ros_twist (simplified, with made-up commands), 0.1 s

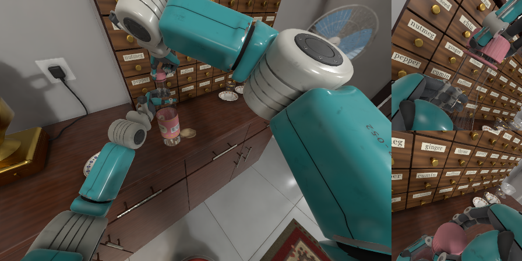R 487 -27 255, 33 33 -88, 71 -70 0, 25, tips 9 13 82, 15 47 83, 4 49 83, -6 27 39, -14 26 35. L 497 -45 192, 32 -95 0, -93 -31 -18, 32, tips 11 1 83, 14 -42 83, 2 -40 83, -8 -46 80, -18 -65 69. Camera 132 -24 376, 70 -20 -68, -27 -96 0

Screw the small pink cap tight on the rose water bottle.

right_twist: {linear: {x: -0.002, y: 0.005, z: 0.001}, angular: {x: 0.00, y: -0.02, z: -1.10}}
right_gripper: {position: 0.010}
right_thumb: {thumb_x: 0.000, thumb_y: 0.000, thumb_z: 0.000}
right_index: {index_x: 0.000, index_y: 0.000, index_z: 0.000}
right_middle: {middle_x: 0.000, middle_y: 0.000, middle_z: 0.000}
right_ring: {ring_x: 0.000, ring_y: 0.000, ring_z: 0.000}
right_little: {little_x: -0.003, little_y: 0.004, little_z: -0.011}
left_twist: {linear: {x: 0.000, y: 0.004, z: 0.000}, angular: {x: 0.00, y: 0.00, z: 0.00}}
left_gripper: {position: 0.017}
left_thumb: {thumb_x: 0.000, thumb_y: 0.000, thumb_z: 0.000}
left_index: {index_x: 0.000, index_y: 0.000, index_z: 0.000}
left_middle: {middle_x: 0.000, middle_y: 0.000, middle_z: 0.000}
left_ring: {ring_x: 0.000, ring_y: 0.000, ring_z: 0.000}
left_little: {little_x: 0.000, little_y: 0.000, little_z: 0.000}
